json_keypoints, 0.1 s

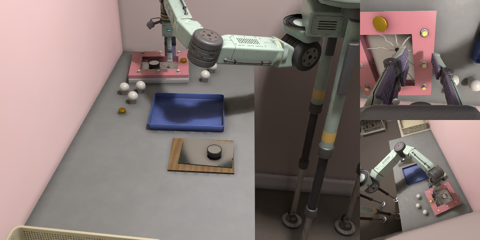R 696 -140 111, 0 1 -100, -11 99 1, 40. Base. Camera 433 1373 860, 12 -81 -57, -99 -14 -2
{"arm": {"points": [695.5, -141.1, 231.0, 699.1, -170.3, 110.9, 692.5, -110.6, 111.2]}, "base": [0.0, 0.0, 0.000]}

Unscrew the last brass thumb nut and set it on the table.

{"arm": {"points": [675.9, -179.0, 222.8, 668.3, -208.0, 102.8, 684.7, -150.2, 102.9]}, "base": [-0.1, 0.0, 0.000]}
